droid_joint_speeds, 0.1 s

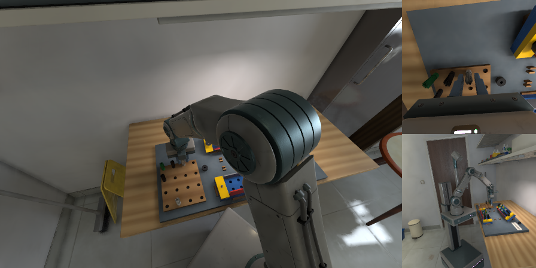R joints -72 31 3 105 -3 45 24, 192 482 76, 0 -1 -100, 80 -60 1, 25. Torso joints 484. Base. Head 40 50. Camera -18 200 671, 49 41 -77, 64 -77 0

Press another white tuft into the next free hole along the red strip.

[0.00, 0.00, 0.00, 0.00, 0.00, 0.00, 0.00, 0.77, 0.000, 0.000, 0.000, 0.00, 0.00, 0.00]
